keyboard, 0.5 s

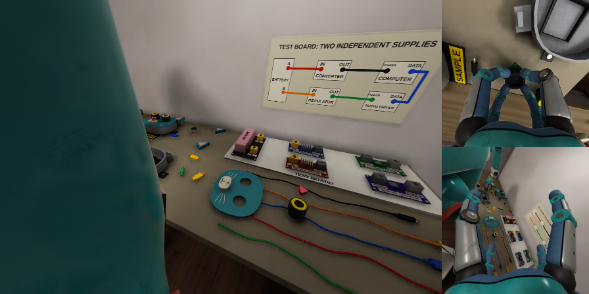R 239 -143 -75, -50 18 85, 87 11 48, 126, tips 0 -73 123, 72 0 123, 0 72 123, -72 0 123. L -351 262 483, -1 100 2, 59 2 -80, 28, tips 0 20 123, 20 0 123, 0 -22 123, -21 0 123. Base. Head 59 31. Camera 310, 0 52 85, 100 0 0

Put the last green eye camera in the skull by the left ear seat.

L> d49 r37 s50 i1 q19 l1 x15
